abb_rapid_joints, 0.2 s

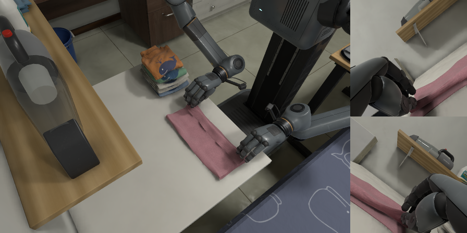R joints 70 34 -119 113 -23 -100 131, 492 4 773, 71 3 -70, 70 3 71, 2, tips 17 40 122, 24 58 124, 6 59 124, -13 57 121. L joints -26 51 -20 117 -76 -26 117, 487 257 775, 71 -3 -70, -70 2 -71, 4, tips 17 -38 123, 24 -58 125, 6 -58 124, -14 -58 121. Torso joints 546. Base. Camera 879 423 1496, -34 -47 -82, -81 58 0
T_ROB_R: MoveAbsJ [69.9,34.2,-119.3,113.4,-22.7,-100.3,130.9], vmax, fine, tool0;
T_ROB_R: g_MoveTo 1.6;
T_ROB_R: Set_thumb [17.4,40.2,122.1];
T_ROB_R: Set_index [24.5,57.6,123.6];
T_ROB_R: Set_middle [5.6,58.8,124.4];
T_ROB_R: Set_ring [-13.5,57.2,120.9];
T_ROB_L: MoveAbsJ [-25.5,50.9,-19.7,116.8,-76.2,-26.1,117.3], vmax, fine, tool0;
T_ROB_L: g_MoveTo 3.6;
T_ROB_L: Set_thumb [17.1,-38.1,122.6];
T_ROB_L: Set_index [24.5,-57.9,124.5];
T_ROB_L: Set_middle [5.6,-58.4,124.4];
T_ROB_L: Set_ring [-13.6,-58.0,121.0];
Set_torso [546.4];
Set_base [0.0,0.0,0.0];

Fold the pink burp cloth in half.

T_ROB_R: MoveAbsJ [70.0,34.4,-119.3,113.8,-22.8,-100.4,130.9], vmax, fine, tool0;
T_ROB_R: g_MoveTo 14.9;
T_ROB_R: Set_thumb [16.9,30.2,123.7];
T_ROB_R: Set_index [24.5,62.3,124.7];
T_ROB_R: Set_middle [5.6,62.4,124.5];
T_ROB_R: Set_ring [-14.4,63.2,120.9];
T_ROB_L: MoveAbsJ [-25.6,50.9,-19.8,117.1,-75.9,-26.2,116.8], vmax, fine, tool0;
T_ROB_L: g_MoveTo 14.8;
T_ROB_L: Set_thumb [16.5,-30.8,123.7];
T_ROB_L: Set_index [24.9,-62.6,124.5];
T_ROB_L: Set_middle [5.6,-62.2,124.5];
T_ROB_L: Set_ring [-13.6,-62.5,121.0];
Set_base [0.1,0.0,0.0];
